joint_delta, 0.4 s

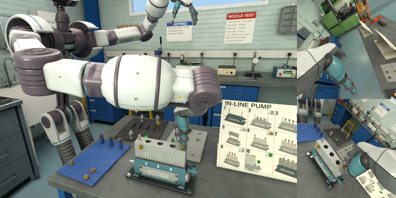R joints 87 36 -82 56 119 -88 -98, 774 -254 198, 2 2 -100, -42 91 1, 6, tips 22 45 153, 34 71 155, 9 71 154. L joints 107 61 -58 106 71 -106 51, 635 369 638, -1 0 -100, -96 -27 1, 119, tips 21 14 152, 30 -130 154, 6 -130 154. Torso joints 557. Base. Camera 873 -817 540, -36 88 -32, 93 37 -3

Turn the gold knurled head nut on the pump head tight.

R527398451364448315201501t500500500i500500500m500501500 L502498501501500497502500 B500500500
